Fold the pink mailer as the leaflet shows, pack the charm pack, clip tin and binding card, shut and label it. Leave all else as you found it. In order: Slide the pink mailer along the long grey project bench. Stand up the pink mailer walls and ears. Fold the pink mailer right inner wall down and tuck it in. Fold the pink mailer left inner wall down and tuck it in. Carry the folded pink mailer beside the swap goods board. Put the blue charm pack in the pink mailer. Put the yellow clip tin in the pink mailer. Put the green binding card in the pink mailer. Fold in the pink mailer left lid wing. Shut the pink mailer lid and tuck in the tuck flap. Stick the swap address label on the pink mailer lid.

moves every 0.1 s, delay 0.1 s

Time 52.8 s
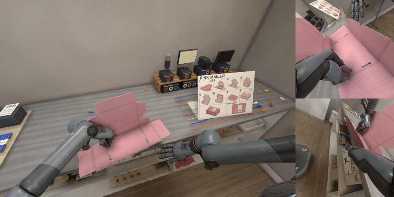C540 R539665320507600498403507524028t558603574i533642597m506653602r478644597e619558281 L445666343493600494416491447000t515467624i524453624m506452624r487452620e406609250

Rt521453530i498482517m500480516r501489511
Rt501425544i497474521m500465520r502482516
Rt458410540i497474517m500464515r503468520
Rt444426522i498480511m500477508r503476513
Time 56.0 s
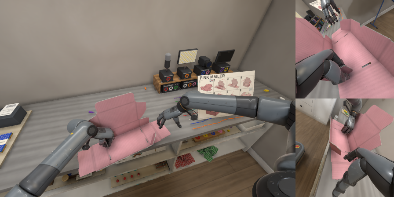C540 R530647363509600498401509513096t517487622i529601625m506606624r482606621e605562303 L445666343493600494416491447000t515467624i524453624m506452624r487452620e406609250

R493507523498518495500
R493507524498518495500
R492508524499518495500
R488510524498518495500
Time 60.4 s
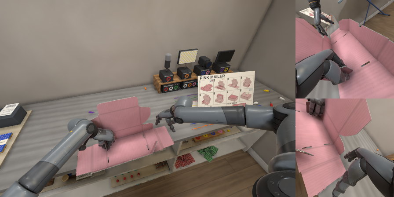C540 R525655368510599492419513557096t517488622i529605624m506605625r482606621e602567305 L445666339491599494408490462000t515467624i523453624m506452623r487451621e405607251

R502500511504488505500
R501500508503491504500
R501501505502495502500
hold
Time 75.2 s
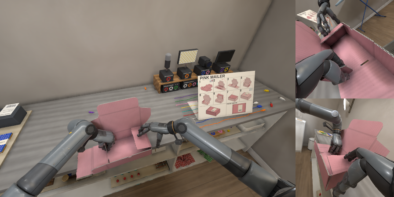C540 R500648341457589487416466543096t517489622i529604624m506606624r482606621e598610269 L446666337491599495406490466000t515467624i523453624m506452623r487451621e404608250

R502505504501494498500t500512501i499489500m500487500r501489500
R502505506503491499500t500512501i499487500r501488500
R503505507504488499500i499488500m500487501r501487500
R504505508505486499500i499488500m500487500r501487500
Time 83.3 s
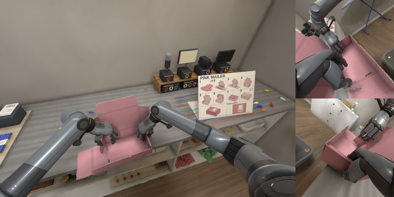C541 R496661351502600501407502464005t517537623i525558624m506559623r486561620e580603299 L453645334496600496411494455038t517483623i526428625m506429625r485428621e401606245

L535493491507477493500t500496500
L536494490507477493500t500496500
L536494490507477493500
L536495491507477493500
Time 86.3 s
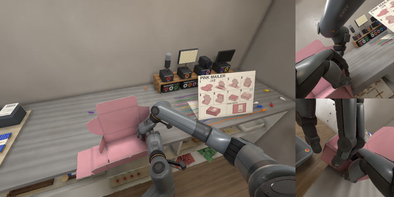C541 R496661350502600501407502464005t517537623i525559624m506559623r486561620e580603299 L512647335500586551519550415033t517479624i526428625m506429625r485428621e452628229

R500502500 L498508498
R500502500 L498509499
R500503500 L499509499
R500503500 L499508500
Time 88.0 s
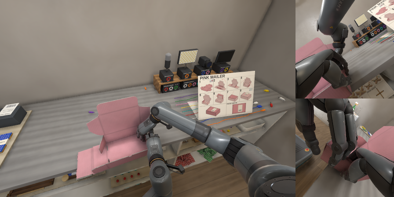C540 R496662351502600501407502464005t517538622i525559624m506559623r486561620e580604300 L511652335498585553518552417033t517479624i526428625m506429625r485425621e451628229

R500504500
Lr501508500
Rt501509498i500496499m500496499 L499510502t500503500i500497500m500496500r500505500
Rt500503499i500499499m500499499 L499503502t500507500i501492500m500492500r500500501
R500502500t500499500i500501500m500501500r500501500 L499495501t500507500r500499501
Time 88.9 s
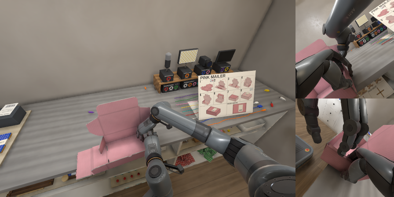C541 R496662350502600501407502464010t517535623i525561624m506562624r486563620e579603299 L507644330500587550516549414048t517486624i527420625m506421625r485422621e447629223

R500496499t500488500i501510500m500510500r499510501 L467492478493510503500e465498479
R500492500m500508501r499507501 L466496482491513504500r500499500e462496484
R500479501t500493501 L466498484490515504500e459493489
R498467501t500497501 L467498485490516504500e457490493
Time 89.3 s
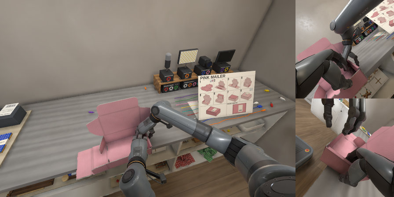C541 R497657350502600501407502464031t517524623i526571624m506571624r485572621e581602299 L493641321504592539498539408049t517486624i527420625m506421625r484421621e431627216

R492462497500501499500 L467497485490516504500e455486497
R484467492500502497500t500499500 L467498484490515504500e454482498
R471478487501505495500 L467498484490515504500
R461492483501506494500 L467498484490516504500
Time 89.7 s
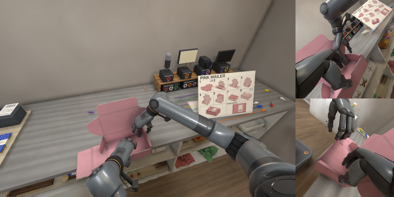C540 R490644347506600502406506468033t516522624i526571624m506571624r485572621e580600303 L479640314506597524474524407049t517486624i527420625m506421625r484420621e411620215

R465510484501506494500 L468498484489516504500
R477525489501504496500 L468498484489515504500
R490537494501502498500 L468500483490515504500
R499541498 L468503481492515504500
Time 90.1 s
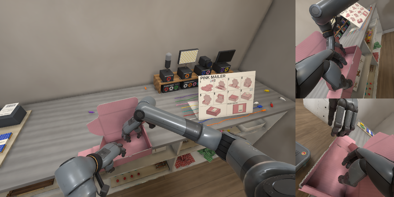C541 R480653342513599503404513474033t516522624i526571624m506571624r485572621e573603303 L465640306504600508452509413049t517486624i527420625m506421625r484420621e393605214

R501534499 L467506478493514504500
R501525499 L465510475494513503500
R500514500 L464512474495513503500
R501509500i500501501 L466515475495513503500
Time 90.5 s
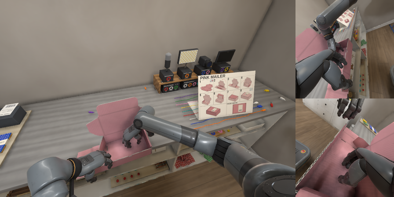C540 R479663343512599503404512474031t516522624i526569624m506570624r485572621e571606301 L450643296499600500435499424049t517486624i527420625m506421625r484420621e381585207

Ri500503501m500503501 L471522482496511504500
L476529491496510504500
Ri500505502 L481529505497508502500
Ri500506502m500504502 L483523518498507501500
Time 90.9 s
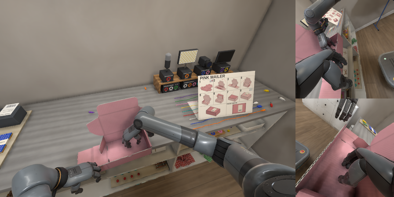C540 R479663343511599503404511474030t516522624i525568624m506569624r485572621e570606302 L439654291494600496424492435049t517486624i527420625m506421625r484420621e378578207

Rm500505502 L487514528499508501500
Ri501507502 L491506535499509501500
Ri501508502 L499501539499509500500
Rm500505502 L506500540500508500500
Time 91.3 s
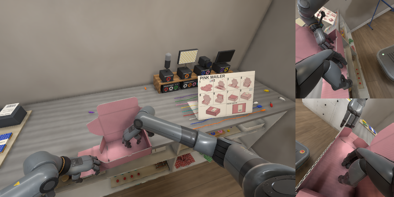C540 R479662343511599503404511474031t516522624i525569624m506570624r485572621e570606302 L435658304493600495417491445049t517486624i527420625m506421625r485421621e379583220

Ri501509502 L513500538500505500500
L518500535m500499500
Ri501510501m500505501 L524500530500501500500
L530501523
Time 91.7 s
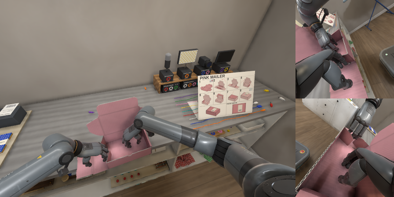C540 R479662343511599503404511474032t516522624i526569625m506571625r485572621e571606302 L442657319493600496414491450048t517486624i526421625m506421625r484420621e384591234

Ri501511501m500506501 L533501513
L532500503
Ri501511502 L521499499
L508497499
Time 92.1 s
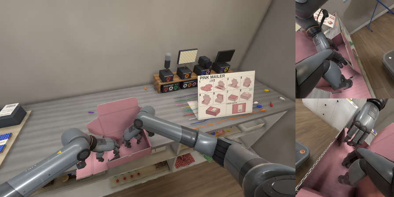C540 R479662343511599503404511474033t516522624i526570624m506572624r485572621e570606302 L454657321492600496414491450049t517486624i526421625m506420625r484420621e388596240

Ri501511502m500504502 L490490501501500499500
L476482502501500497500
L468476501502500496500
L464476500502500495500
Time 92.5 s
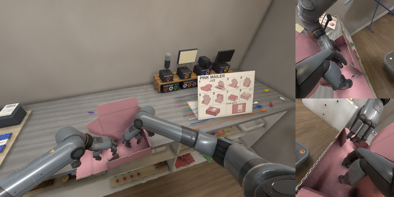C540 R479662343511599503404511474033t516522624i526570625m506573624r485572621e570606302 L447650321496600498414495450049t517486624i527420625m506420625r484420621e384590236

Ri501512501 L459486501502500494500
Rm500503502 L456497502503500494500
Ri501513501 L455506504503500495500
L458513504502500496500
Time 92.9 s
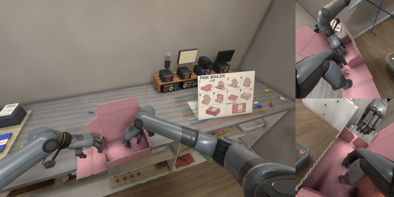C540 R479662343511599503404511474033t516522624i526571624m506572625r485572621e570606302 L429647321504600503414504450049t517486624i527420625m506420625r484420621e379584228

L470522506
L485529508
L506525510498500502500
L522516511498500504500
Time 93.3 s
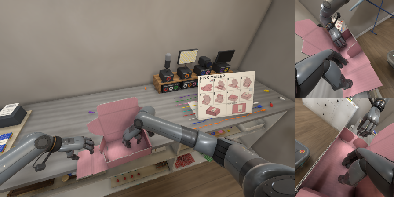C540 R479662343511599503404511474033t516522624i526571624m506572625r485572621e571606302 L423657324505600503414506450049t517486624i527420625m506420625r484420621e381588230

Ri501513502 L533507509497500505500
L539501506496500506500
L540498507496500507500
Ri501513501m500503501 L538499509497500506500
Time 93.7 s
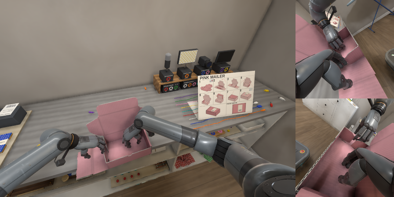C540 R479662343511599503404511474033t516522624i526571625m506572625r485572621e571606302 L438657327496600498414496449049t517486624i527420625m506421625r485421621e385592238

L535501514497500504500
L528501520i500501500
R501510500 L517500519
L506498511
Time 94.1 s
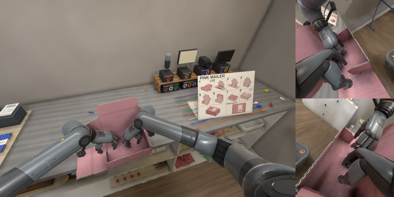C540 R479662343510599503404511474034t516522624i526572625m506572625r485572621e570606302 L450657333492600495414491450049t517486624i527421625m506420625r485421621e391595248

Rm500502501 L494491498501500499500
L485483487502499498500r500499500
L477478481502498496500
L473477478502497495500e477479466
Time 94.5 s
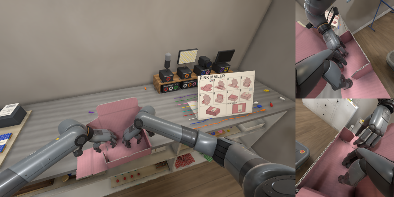C540 R479662343510599503404511474034t516522624i526572625m506573625r485572621e570606302 L445651329495600498415495448049t517486624i526421625m506420625r484420621e386592241

L470484475502496496500
L468495472502495496500
Rm500501501 L466503469502494496500
L466506470502494497500
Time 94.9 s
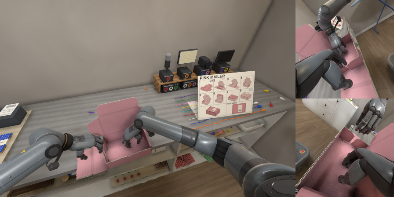C540 R479662343510599503404511474034t516522624i526572625m506572625r485572621e570606302 L432646316501600502419502442049t517486624i526421625m506420625r484420621e378582223

L472506475501496497500
L480505483500497498500
L490503492
Rm500501500 L497502499
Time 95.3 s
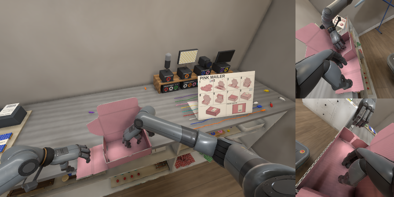C540 R479662343510599503404511474033t516522624i526571625m506572625r485572621e571606302 L424648308504600504422505438049t517486624i526421625m506420625r484420621e376575213

hold
hold
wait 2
L498502502
hold
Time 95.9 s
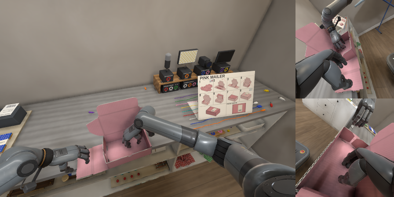C540 R479662343510599503404511474034t516522624i526572625m506572625r485572621e570606302 L424648308504600503422505438049t517486624i526421625m506420625r484420621e376576213

Rm500500501
L499501502
hold
Ri501513501
L500501502e501504498
Le505516494
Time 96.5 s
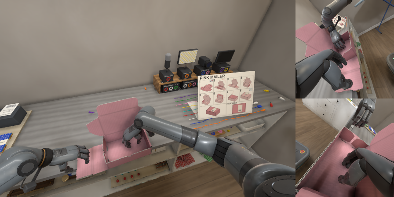C540 R479662343510599503404511474033t516522624i526571625m506572625r485572621e570606302 L423648308504600503422505438049t517486624i526421625m506420625r484420621e376576213

Le510527490
Le512529489
Le514529491
L498502501e511521493
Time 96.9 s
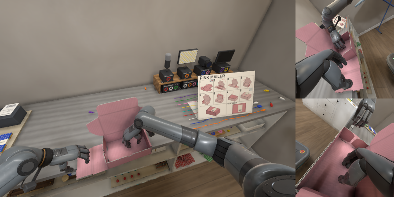C540 R479662343510599503404511474033t516522624i526571625m506572625r485572621e571606302 L424648308504600503421505438049t517486624i526421625m506420625r484420621e381588209

Le506510497
L499501502
hold
Rm500499500
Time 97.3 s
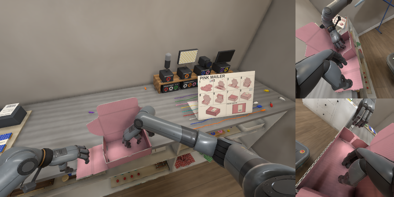C540 R479662343510599503404511474033t516522624i526571625m506572625r485572621e571606302 L423648308504600503421505438049t517486624i526421625m506420625r484420621e383591209

Rm500499500
L499503498502498498500
L499507493504495496500
Ri501514501 L499513487506492494500
L499517482509490491500
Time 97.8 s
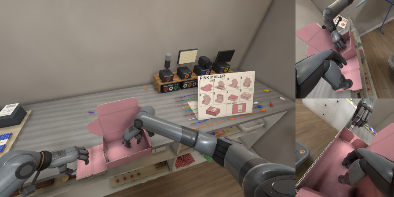C540 R479662343510599503404511474033t516522624i526571624m506572625r485572621e570606301 L424650306507599507425510435049t517486624i526421625m506420625r484420621e384591201

Rm500500501 L498519479510489490500
L498519478510488490500
L500519479511488490500
L502519480511489491500
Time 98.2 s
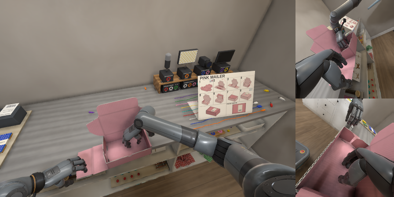C540 R479662343510599503404511474033t516522624i526572624m506571625r485572621e571606302 L424657297519595524440531427049t517486624i526421625m506420625r484420621e392592184

Rm500501500 L504519480512489491500
L506518481513489492500
L508519482513489493500
Ri501513502 L509518482513490493500
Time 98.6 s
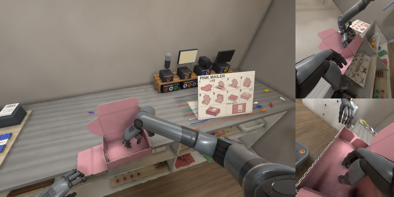C540 R479662343511599503404511474033t516522624i526572624m506572624r485572621e571606302 L426664289525586545457552426049t517486624i526421625m506420625r484420621e411600170

Ri501513502 L508521484513490493500
L507525489514490493500
L507530495515491494500
L506534501515492495500
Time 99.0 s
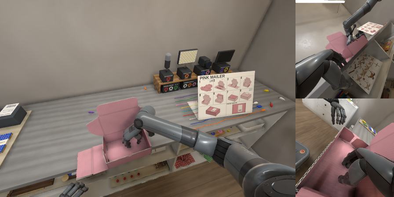C540 R479662343510599503404511474034t516522624i526572625m506572624r485572621e570606302 L430673283525572565475570433049t517486624i526421625m506420625r484420621e438611169

L503530512513493496500e525526532
L498523525509495496500e501521532
L491512535504497498500e485516529
Ri501512501 L486502541e482512527
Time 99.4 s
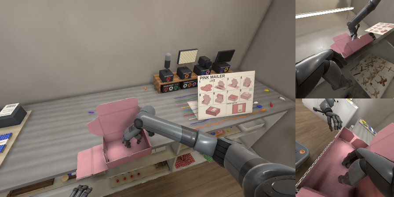C540 R479662343510599503404511474034t516522624i526572625m506572624r485572621e570606302 L430683290522557579485582444049t517486624i526421625m506420625r484420621e442620183

L487489534498503501500e483506515
L491476521496506502500
L494467510494507502500
L497462505493508502500
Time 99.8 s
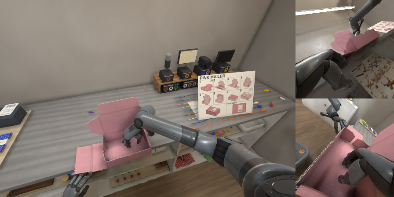C540 R479662343510599503404511474034t516522624i526573625m506572624r485572621e571606301 L426677301525560576481580443048t517486624i526421625m506421625r484420621e434620184

L499464504493511503500
Ri501510502 L501469505492514503500e452479495
L501473507492515504500e449477503
Ri501509501 L502474508492516505500m500498500
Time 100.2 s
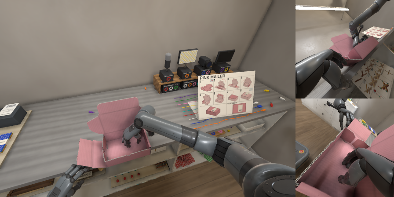C540 R479662344510599503404511474034t516522624i526573625m506572624r485572621e571606302 L426663303534569564467572439048t517486624i526421625m506421625r484420621e415611181

L504476510492516505500
L506477513493517505500
Ri501509501 L508478515494517505500
L509479517494517505500i500499500
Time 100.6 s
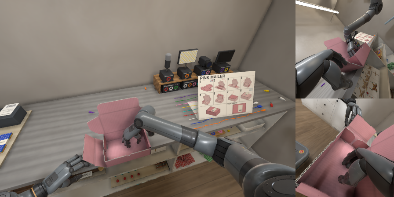C540 R479662343510599503404511474034t516522624i526573625m506572624r485572621e571606301 L428653306542578547447563442048t517486624i526422625m506420625r484420621e398604190

Ri501508501 L511481519495518505500i500498500m500501500
L514484521497518504500
L518489523498517502500
L522494526499515501500i500498500
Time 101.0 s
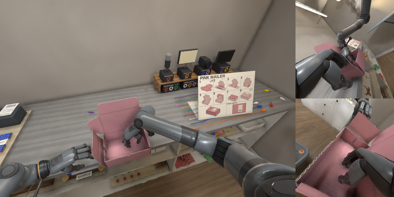C540 R479662343510599503404511474034t516522624i526573625m506572624r485572621e571606301 L434646314546583530430555455048t517486624i526421625m506421625r484420621e391602208

Ri501508501 L525500525500512500500
Ri501507501 L525505522500509500500
L522509519500506499500e507507528
L519513518500503499500
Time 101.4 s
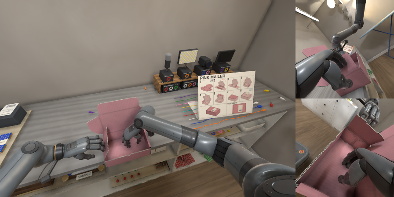C540 R479662343510599503404511474034t516522624i526573625m506572624r485572621e571606301 L444646323551583522423555467047t517486624i526423624m506421625r484420621e393606223

L514515515i500496501
L509513512
L504508508i500499500
Ri500506502 L502504504500500500500i500502499
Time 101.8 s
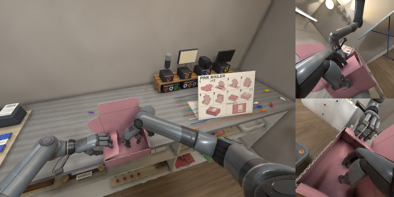C540 R479662343510599503404511474034t516522624i526573625m506572624r485572621e570606301 L449651328552583521423556469050t517486624i527419625m506421624r484420621e396608229

hold
L500502501i500501500
Li500501500r500501500
L500504503499500503500t500493499i500504500m500502500r501506500
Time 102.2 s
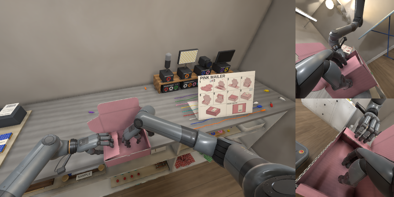C540 R479662343510599503404511474034t516522624i526572625m506572624r485572621e571606302 L449651329552583521423556469049t517486624i527420624m506421624r484420621e397608229

L499507506497501507500
L499510510496502512500t500493500
L499514513494503516500i500502500m500503500r500503500
Ri501507500 L499517513493504519500t500495500i500503500m500504500
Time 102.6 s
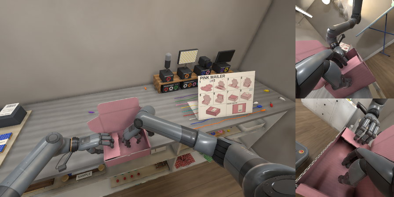C540 R479662344510599503404511474033t516522624i526572625m506572624r485572621e571606302 L449654331542589516416545469043t517482623i526424624m506421624r485426621e395605235

L500517512493504520500r500501500
L501517510493503519500t500495500i500503500m500503500
Ri500506501 L503517508494502519500i500503500
L503515506495502517500m500502500r500501500
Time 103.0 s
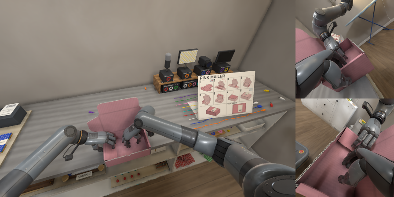C540 R479662343510599503404511474034t516522624i526573624m506572624r485572621e571606301 L448661335516599505406517470038t518480623i526426624m506425624r485427621e395601246

Ri500505501 L503511505496502513500t499497499
Rm500499500 L503507503498501507500t499498499i500501500
hold
Lt499498500m500499500
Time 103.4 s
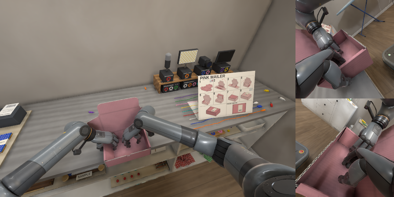C540 R479662343510599503404511474034t516522624i526572624m506572624r485572621e570606301 L448665336500600500404500472038t517481623i526427624m506426624r485427621e397600250

Ri500505502 L500501501500500500500i500499500
Lt500498500
Ri500505502m500501500
Lt501486498i500507499m500504499r500502500
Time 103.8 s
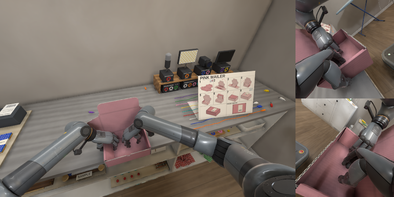C540 R479662343510599503404511474033t516522624i526572625m506571624r485572621e571606301 L448665336500600500404500472039t517481624i526426624m506425624r485427621e397600250

L499501501t501482497i499509499m500505499
L498501501t501482496i499509498m500505499
L499501501t501482496i499509499m500505500r500502500
L500500501t501482495i499509498m500505499r500502500
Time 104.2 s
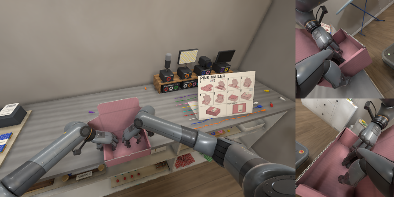C540 R479662343510599503404511474033t516522624i526571625m506572624r485572621e571606302 L447665335500600500404500472028t517475623i526431624m506430623r485429621e397600250

Ri500506501 L500500501t501483495i499509498r500503500
L499500500t502481495i499510498m500505499
Ri500506500 L498500500t502481495r500503499
Lt502480495i499511497m500505499r500503499
